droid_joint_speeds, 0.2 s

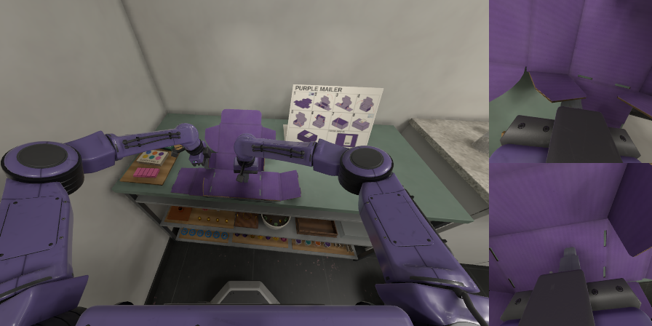R joints 94 10 70 72 -58 -85 88, 555 -6 865, 5 0 -100, -5 -100 0, 0. L joints 105 32 54 78 -47 -64 -41, 611 169 886, 12 -19 -97, -99 4 -13, 0. Torso joints 743. Base. Head 0 49. Camera 126 0 1457, 66 0 -75, 0 -100 0

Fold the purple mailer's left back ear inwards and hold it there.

[0.00, 0.00, 0.00, 0.00, 0.00, 0.00, 0.00, 1.00, -0.15, -0.30, 0.08, -0.23, 0.24, -0.06, 0.01, 1.00, 0.000, 0.000, 0.000, 0.00, 0.00, 0.00]
